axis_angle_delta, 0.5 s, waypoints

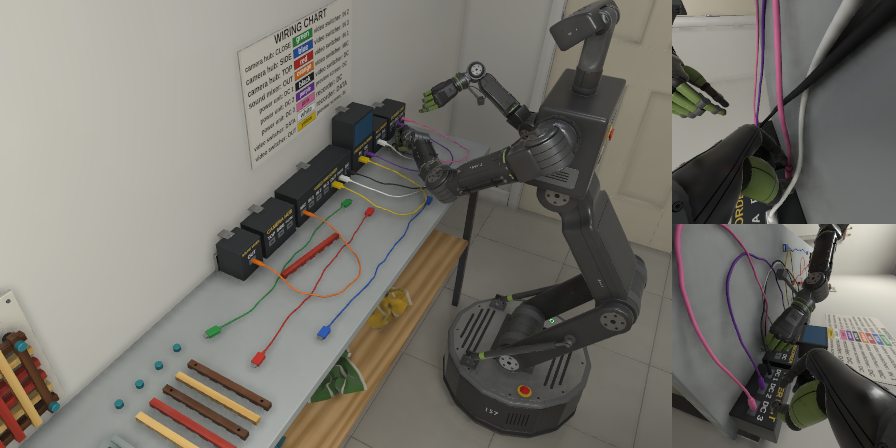R 576 -293 950, 79 4 -61, -4 100 2, 10, tips 15 29 124, 15 64 125, 6 44 74, -10 40 66, -21 39 60. L 624 -140 851, 83 -7 -56, 7 100 -1, 9, tips 14 -30 125, 15 -64 125, 6 -43 74, -10 -40 66, -21 -39 60. Base. Camera -129 1506 1911, 41 -67 -62, -86 -51 -1

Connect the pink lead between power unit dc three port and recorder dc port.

right position: 0.0 -0.1 -0.1; rotation: -0.83 -0.55 -0.01 0.5; gripper: 0.9; thumb: 0.0 0.0 0.0; index: 0.0 0.1 0.0; middle: 0.0 -0.1 0.0; ring: 0.0 0.1 -0.1; little: 0.0 0.0 0.0
left position: 0.1 0.3 -0.2; rotation: 0.57 0.82 0.09 0.8; gripper: 0.1; thumb: 0.1 -0.9 -0.1; index: 0.1 0.8 0.0; middle: 0.0 -0.1 -0.1; ring: 0.0 0.0 0.0; little: 0.0 0.0 -0.1
base: 0.0 0.0 0.0
